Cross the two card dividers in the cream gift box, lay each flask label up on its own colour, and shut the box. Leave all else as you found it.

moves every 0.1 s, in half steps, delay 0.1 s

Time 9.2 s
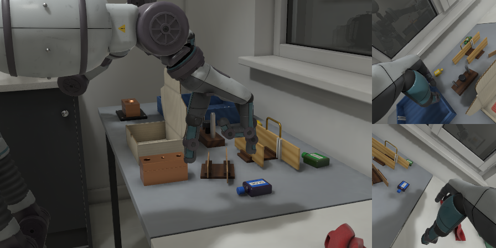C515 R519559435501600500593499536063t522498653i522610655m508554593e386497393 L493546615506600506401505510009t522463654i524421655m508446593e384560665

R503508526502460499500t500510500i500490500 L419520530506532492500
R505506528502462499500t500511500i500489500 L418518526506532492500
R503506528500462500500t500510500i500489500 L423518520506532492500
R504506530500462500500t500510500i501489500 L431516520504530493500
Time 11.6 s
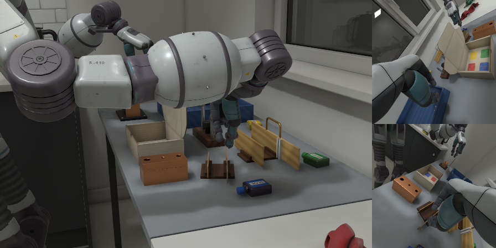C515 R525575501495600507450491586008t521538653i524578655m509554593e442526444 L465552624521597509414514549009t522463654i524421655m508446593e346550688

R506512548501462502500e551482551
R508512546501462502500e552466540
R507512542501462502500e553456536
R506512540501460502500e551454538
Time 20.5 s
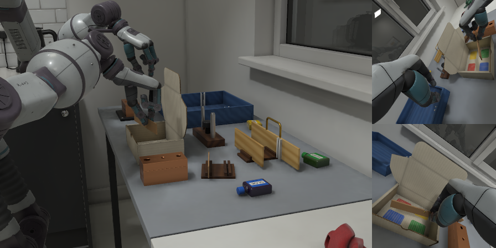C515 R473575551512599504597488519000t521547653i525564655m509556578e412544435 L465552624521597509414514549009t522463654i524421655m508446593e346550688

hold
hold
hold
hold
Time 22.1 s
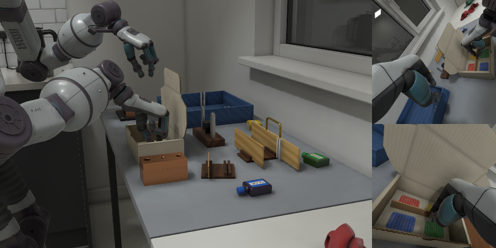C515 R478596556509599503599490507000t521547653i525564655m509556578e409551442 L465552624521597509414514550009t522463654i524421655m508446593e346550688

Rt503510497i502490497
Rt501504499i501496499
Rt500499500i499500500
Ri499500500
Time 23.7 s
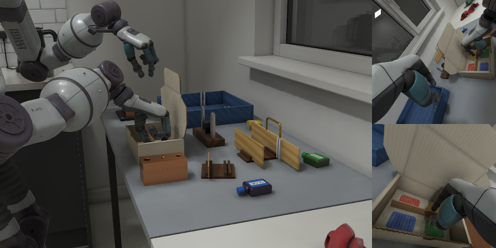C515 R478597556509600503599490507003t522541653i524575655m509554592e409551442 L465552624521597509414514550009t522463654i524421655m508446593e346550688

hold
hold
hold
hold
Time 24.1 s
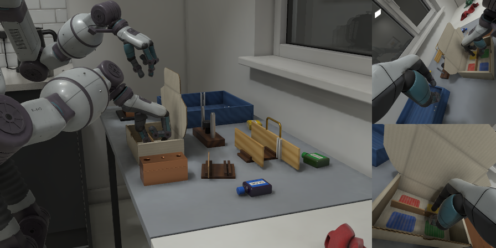C515 R478597556509600503599490507004t522541653i524575655m509554593e409551442 L465552624521597509414514550009t522463654i524421655m508446593e346550688

hold
hold
hold
hold
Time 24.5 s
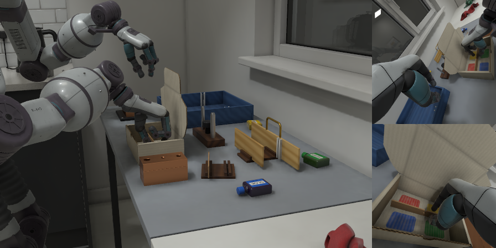C515 R478597556509600503599490507004t522541653i524575655m509554593e409551442 L465552624521597509414514550009t522463654i524421655m508446593e346550688

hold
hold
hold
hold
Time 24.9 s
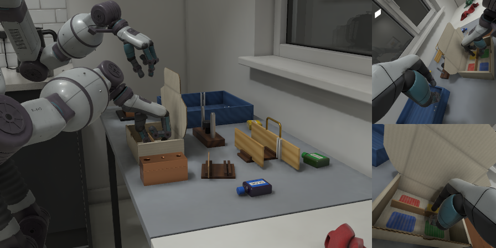C515 R478597556509600503599490507004t522541653i524575655m509554593e409551442 L465552624521597509414514550009t522463654i524421655m508446593e346550688

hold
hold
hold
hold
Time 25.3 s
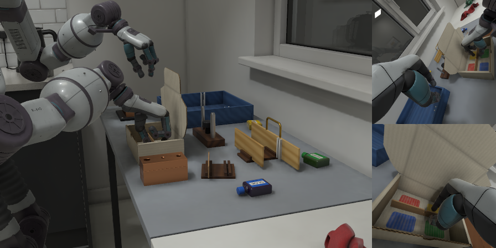C515 R478597556509600503599490507004t522541653i524575655m509554593e409551442 L465552624521597509414514550009t522463654i524421655m508446593e346550688

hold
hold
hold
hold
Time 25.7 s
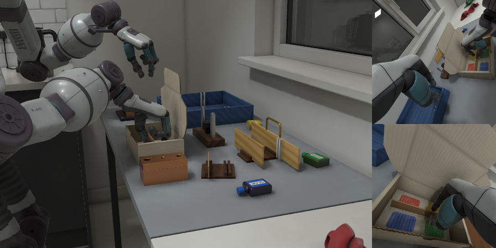C515 R478597556509600503599490507004t522541653i524575655m509554593e409551442 L465552624521597509414514550009t522463654i524421655m508446593e346550688

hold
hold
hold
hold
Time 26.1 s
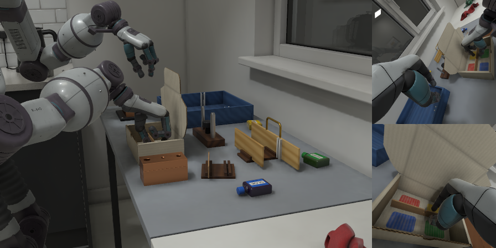C515 R478597556509600503599490507004t522541653i524575655m509554593e409551442 L465552624521597509414514550009t522463654i524421655m508446593e346550688

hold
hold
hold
R500482500t500497500i500503500 L527490487503492503500
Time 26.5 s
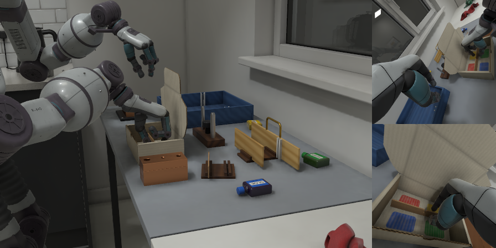C515 R478597556509600503599490507004t522541653i524575655m509554593e409551442 L465552624521597509414514550009t522463654i524421655m508446593e346550688

R500462500t500493500i499507500 L554480469508484506500
R497450497t500492500i499508500 L577474455510478508500e646538435
R490446492 L585474447510476508500
R486440477498494501500e511474470 L587472438510476508500
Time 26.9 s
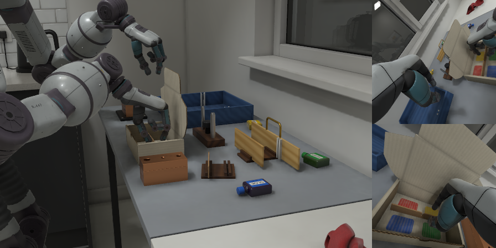C515 R477589556510599503599490507014t521534653i523582655m509554593e411549441 L477548617515598515408508539009t522463654i524421655m508446593e372557676

R486438454498488499500e508452442 L586472432510476506500
R495448427496480499500e497426408 L584474424508476506500
R504460406494472500500e485402386 L580480417507478504500
R517466398494468500500e479382381 L574482410507482502500
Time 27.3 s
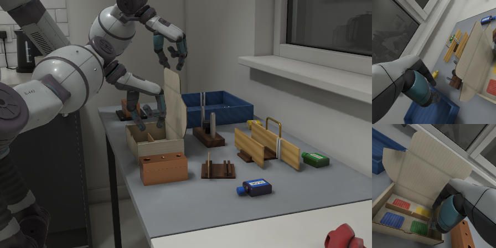C515 R475577545510599502598489518016t521533653i523584655m509554593e410535425 L494543603506597523403500523009t522463654i524421655m508446593e403557657

R525468398496466499500e474372387 L569488408506484500500
R534466402497466497500e472370400 L560490406504486499500
R544466406497468497500e474374416 L553494403503486497500e573476425
R550464408495468497500 L545490397503488495500e578454457
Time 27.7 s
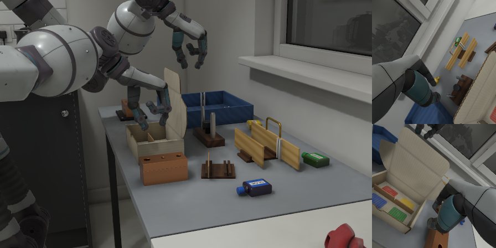C515 R481570524513599500590489542016t521533653i523584655m509554593e405509404 L508540584501596528401498511009t522463654i524421655m508446593e421552638

R553464410495466497500 L539488395502490493500e578444467
R555468409497466497500 L528492395502492493500e561460447
R554470407497466497500 L519494392502492491500e542480423
R553468410499466496500 L510496390501494489500e528488418
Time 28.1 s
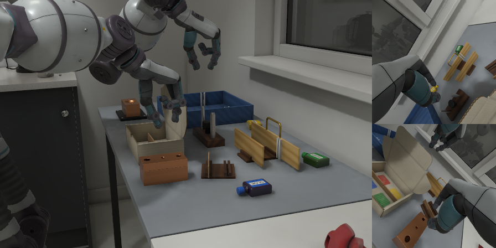C515 R492563506515599499577489563016t521533653i523584655m509554593e401488394 L516538562503595531400502503009t522463654i524421655m508446593e435543626

R551468412498468494500 L505502393501496489500
R548472415498468494500 L500520405502496491500
R547472419497470495500 L499538416502496491500
R545474426498472494500 L497558424502496491500e496506462
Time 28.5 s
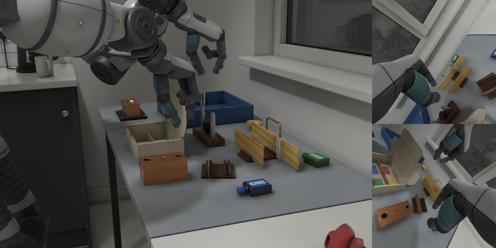C515 R502556487519598502559487580016t521533653i523584655m509554593e397477390 L517540540508594533400509499009t522463654i524421655m508446593e437543610

R535478437499474496500 L495578435500498492500e501500487
R525486454499480496500 L496596452500498494500e488510495
R513492478499490498500 L495606466499500496500e473526493
L496610476e465534495
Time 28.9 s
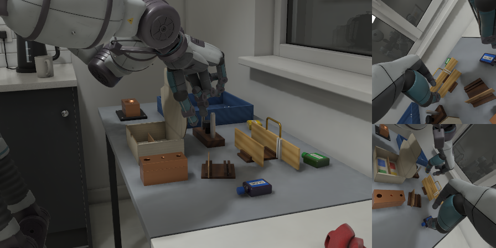C515 R509552476522597504545486588016t521533653i523584655m509554593e396475390 L516558527512593534401514497009t522463654i524421655m508446593e435545607

L496610486499500498500e467532498
R500500500 L498604492499500498500e469528500
L499586496e474522503
L499560498
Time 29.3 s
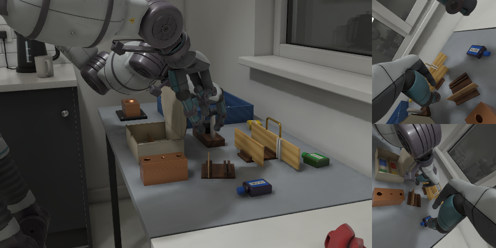C515 R509552475522597504545486588016t521533653i523584655m509554593e396475390 L516580524513593535401515497009t522463654i524421655m508446593e429551606

L499528498
hold
hold
hold
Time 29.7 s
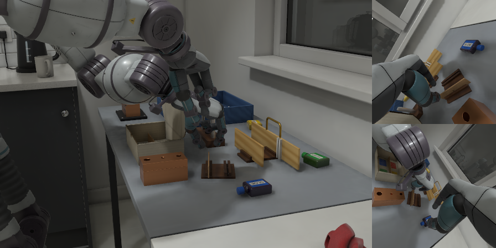C515 R509552475522597504545486588016t521533653i523584655m509554593e396475390 L516585524513593534401515497009t522463654i524421655m508446593e427551606

L498514492499498498500e509492502
L496528486499496498500e518484499
L497536488e524480504
L500534494e521482509
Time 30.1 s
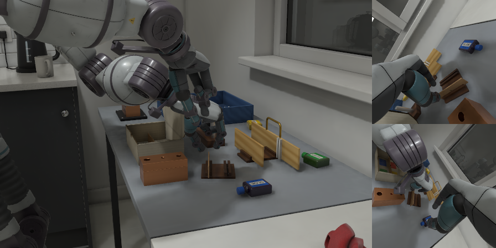C515 R509552475522597504545486588016t521533653i523584655m509554593e396475390 L515589522513593534401516495009t522463654i524421655m508446593e431549606

L500528500e512490507
L500520500e501498504
L500512500
hold
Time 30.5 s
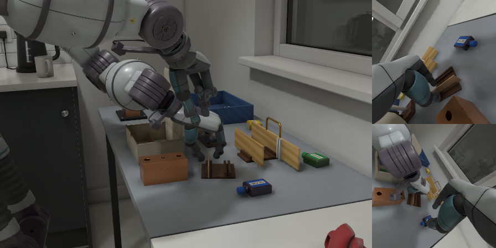C515 R509552475522597504545486588016t521533653i523584655m509554593e396475390 L515595522513593534401516495009t522463654i524421655m508446593e432548607

L500500500
hold
Lt500497499i500501500
Lt500493499i500504500
Lt500494500
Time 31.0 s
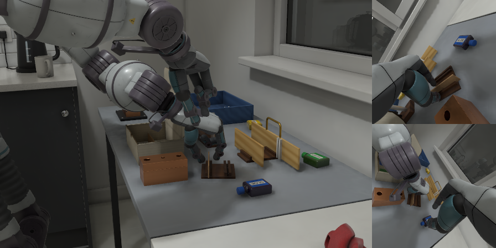C515 R509552475522597504545486588016t521533653i523584655m509554593e396475390 L515595522513593534401516495006t522460653i524423655m508446593e432548607

Li501504500
Lt500497500i501504500
Lt499496500i500504500
Lt500496500i500504500
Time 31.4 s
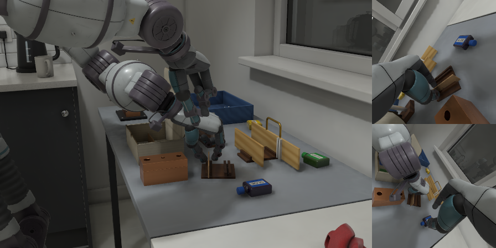C515 R509552475522597504545486588016t521533653i523584655m509554593e396475390 L515595522513593534401516495000t522455653i524428655m508446593e432548607

Lt500496500i500504500
Lt500496500i500504500
Lt500496500i501505500
Lt500498499i500502499m500500499
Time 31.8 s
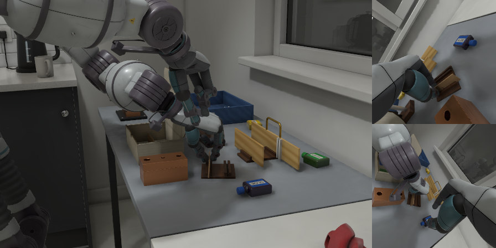C515 R509552475522597504545486588016t521533653i523584655m509554593e396475390 L515595522513593534401516495000t521452654i524431655m508446593e432548607

Lt501493497i501507497m500500497
Lt501487495i502512495m500501496
Lt501487495i502513495m500500496
Lm500500496
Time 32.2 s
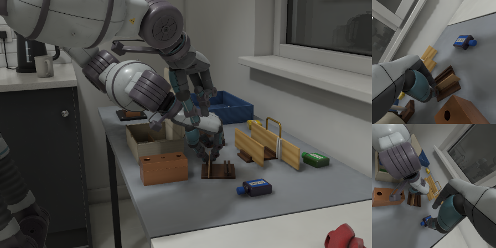C515 R509552475522597504545486588016t521533653i523584655m509554593e396475390 L515595522513593534401516495000t521450653i525433654m508446589e432548607

Lm500500496
Lm500500496
Lm500500496
hold
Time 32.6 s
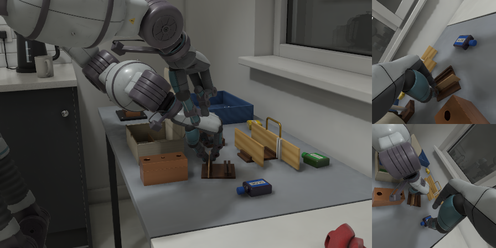C515 R509552475522597504545486588016t521533653i523584655m509554593e396475390 L515595522513593534401516495000t521450652i525433654m508446584e432548607

L500498500t502488496m501500496
L500484500
L500466500
L500446500m500499498
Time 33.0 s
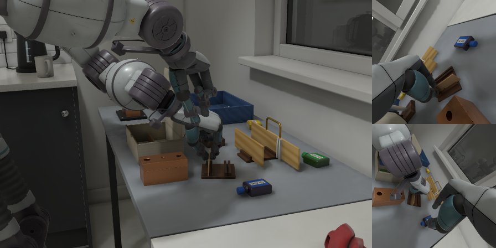C515 R509552475522597504545486588016t521533653i523584655m509554593e396475390 L515591522513593534401516495000t522450652i525433654m509446580e432547607

L498432501e519482508
L496414499501508502500e527476516
L496400499501516502500e529472523
L490394501501524502500e529470532
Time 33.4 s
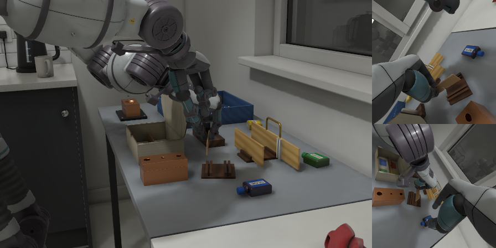C515 R509552475522597504545486588016t521533653i523584655m509554593e396475390 L515574522515593533401515501000t522450652i525433654m509445579e437543611

R503500503 L485394500501530504500e529466538
R523506517498506501500 L476404502501534504500e523468541
R548512533496514501500 L470412506501536504500e520472546
R570518548495522503500 L463426510501536504500e515478550
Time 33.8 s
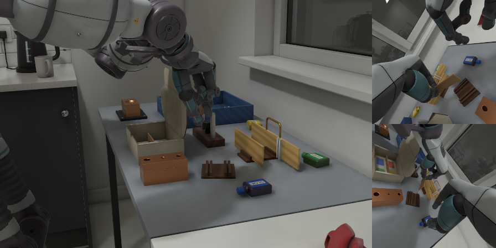C515 R514553478522598502549487586016t521533653i523584655m509554593e401479392 L510553522521593529404514525000t522450652i525433654m509445579e442536620

R584518559493526504500 L454438514501536504500e507482552
R591512563490530503500 L436456523501536504500e495492561
R590508565490530503500 L419474531501534504500e483500571
R588508566493530504500 L409500540499532504500e469512578
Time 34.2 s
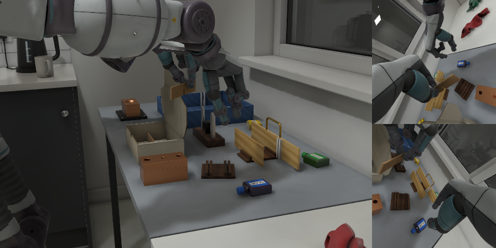C515 R532557490517598493566494575016t521533653i523584655m509554593e419492403 L497543526527593524414512549000t522450652i525433654m509445579e442534633

R588504566492530502500 L407518547499528504500e456518586
R588510566492528502500 L410540552501526504500e445522591
R590516565494526502500 L420552556501524502500e439518597
R589524562494524502500 L434562563500526500500
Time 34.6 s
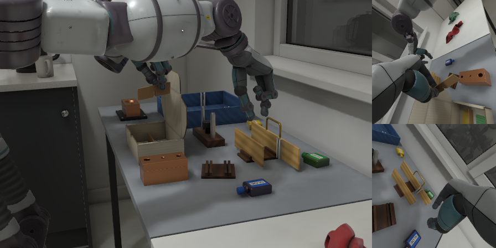C515 R550559504512598487579499561016t521533653i523584655m509554593e437502420 L479549536530593518425512565000t522450652i525433654m509445579e431538652

R585534556494520502500 L450570569498528501500
R582542553496516501500 L472572574498532501500
R582550551496512501500 L492574579498536501500
R579558548498510499500 L514572577496536501500
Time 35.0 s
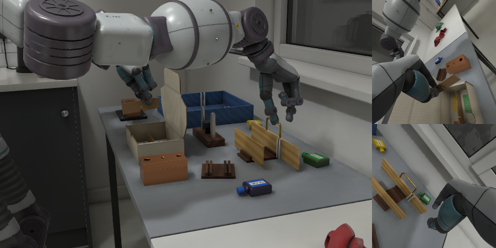C515 R567568515507598483586503551016t521533653i523584655m509554593e451509440 L472563551535593511442513581000t522450652i525433654m509445579e415535677

R578562544498508499500 L528570573496534501500e452436601
R575568540498508499500 L532562558496528501500
R570564539498506499500 L527548540496520501500
R554560531498504499500 L516530521496512501500
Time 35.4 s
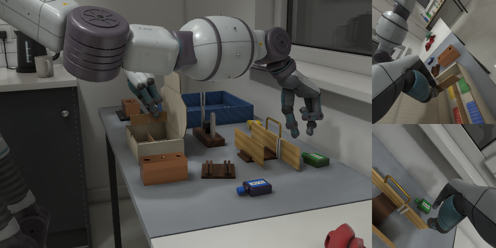C515 R582581524505598482589504546016t521533653i523584655m509554593e461513461 L478576562536593501460514590000t522450652i525433654m509445579e408524692

R538546519e522506558 L506512509498504501500
R519526508499502496500e510500529
R506510500e502500508
hold
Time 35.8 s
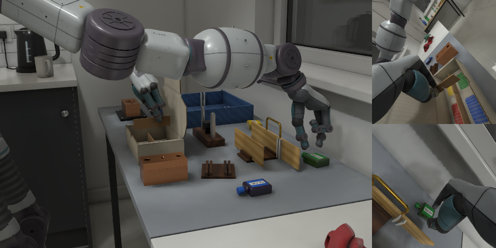C515 R588588526505598481590504544016t521533653i523584655m509554593e464513469 L479577563536593500461515591000t522450652i525433654m509445579e407523694

hold
hold
hold
R501498502
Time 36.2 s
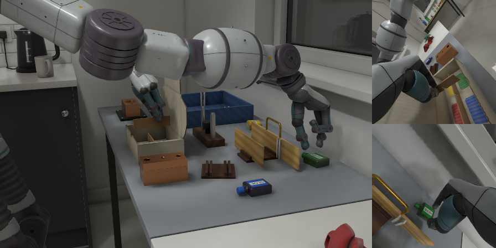C515 R588588526506598481590503544016t521533653i523584655m509554593e464513469 L479577563536593500461515591000t522450652i525433654m509445579e407524694

R502498501 L500498500
hold
hold
hold
L502522508494500500500
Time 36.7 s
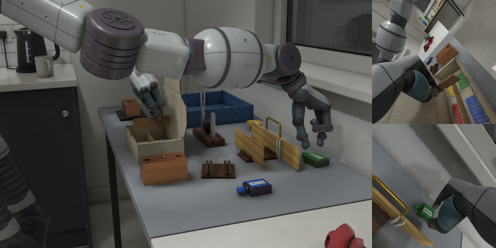C515 R588588526506598481590503544016t521533653i523584655m509554593e464513469 L479577563536593500461515591000t522450652i525433654m509445579e407523694

L504542514489498499500
L501552512491498498500
L501544504
L502538499
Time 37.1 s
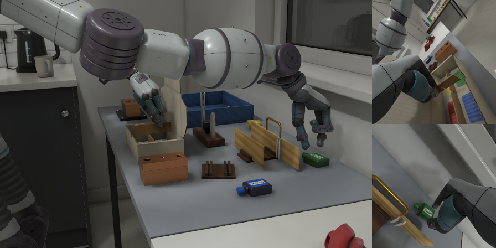C515 R588588527506598481590503544016t521533653i523584655m509554593e464513469 L479585565537593495460520590000t522450652i525433654m509445579e402527694

L502532499
L500532500
L500530500
L500530500
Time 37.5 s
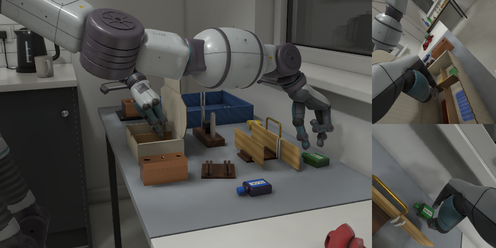C515 R588588526506598481590503544016t521533653i523584655m509554593e464513469 L479592565537593495460520590000t522450652i525433654m509445579e400530693

L501530502
L498520501
hold
hold
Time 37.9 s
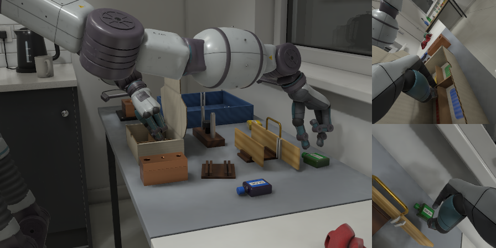C515 R588587526506598481590503544016t521533653i523584655m509554593e464513469 L479596565537593495461521590000t521450652i525433654m509445579e399531692

L500502500
hold
Lt502491497i501509497
Lt501497499i501503499
Lt500501500i500499500
hold
Lt500501500
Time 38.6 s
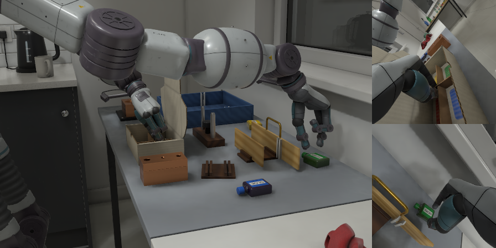C515 R588588526506598481590503544016t521533653i523584655m509554593e464513469 L479597565537593495461520590000t521452653i525431655m509445579e399531692

Lt500501500i500499500
Lt500503500i499497500
Lt501508500i499492500m500500502
Lm500500505
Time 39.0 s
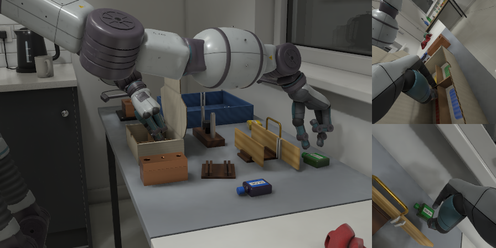C515 R588588526506598481590503544016t521533653i523584655m509554593e464513469 L479597565537593495460520590000t521456653i524428655m509445579e399531692

Lm500501505
R499502502 L500496500m499501509
R497510519 L500484500m499500505
R494518539502500501500 L500468500m500499505
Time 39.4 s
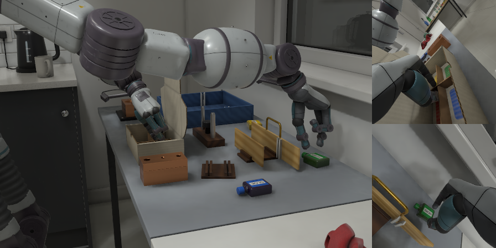C515 R588588528506598481590503544016t521533653i523584655m509554593e464514470 L479595565537593495461520590006t522460653i524423655m508446588e399531692

R495526551 L496456499m500500503e511478512
R496528549 L489450499m500500503
R496534532 L486448495m500500502
R497538513 L486454495m500500502
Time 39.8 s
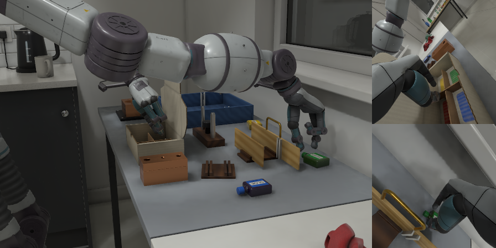C515 R587594537505598482589504544016t521533653i523584655m509554593e465516478 L477585565537593495460521590006t522460653i524423655m509445592e401527695

R499534498 L491472496
R501526498
R501514498
hold
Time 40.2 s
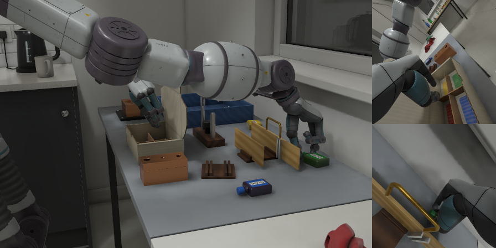C515 R587600537505598482590503544016t521533653i523583655m509554593e464518480 L476582564537593495460520590006t522460653i524423655m509446593e401526695

hold
R500502500
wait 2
Rt500503500i500497500
Rt500504500i500496500
Rt500504500i501495500
